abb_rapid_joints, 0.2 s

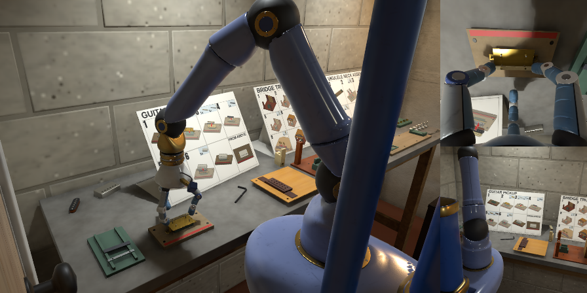R joints -41 24 -7 117 5 40 -35, 388 227 42, -1 0 -100, 42 91 0, 65, tips 0 -43 147, 36 22 146, -32 18 146. Torso joints 528. Base. Camera -268 526 529, 77 -52 -38, -55 -83 2
MoveAbsJ [-40.6,23.8,-7.4,117.3,5.4,39.6,-35.4], vmax, fine, tool0;
g_MoveTo 65.1;
Set_thumb [0.0,-42.9,146.6];
Set_index [36.3,21.6,146.3];
Set_middle [-31.7,18.3,145.5];
Set_torso [527.6];
Set_base [0.0,0.0,0.0];

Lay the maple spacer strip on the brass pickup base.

MoveAbsJ [-40.6,24.0,-7.4,117.3,5.5,39.3,-35.4], vmax, fine, tool0;
g_MoveTo 50.1;
Set_thumb [0.0,-38.7,146.0];
Set_index [32.7,16.3,145.3];
Set_middle [-31.8,18.4,145.3];
